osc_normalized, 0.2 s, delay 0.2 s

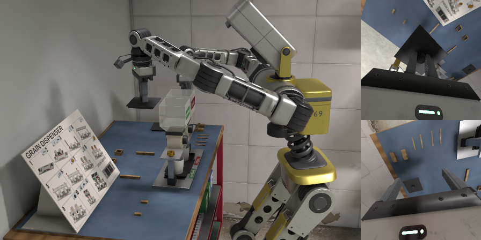R 344 -440 978, 0 0 -100, 26 97 0, 104. L 528 23 1137, 0 0 -100, 26 -97 0, 20. Base. Camera 482 1583 1628, -5 -94 -35, -100 6 -3

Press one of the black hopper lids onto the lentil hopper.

[0.000, 0.000, 0.000, 0.000, 0.000, 0.000, -0.90, -0.189, -0.117, -0.001, -0.004, -0.001, 0.006, 1.00, 0.000, 0.000, 0.000]
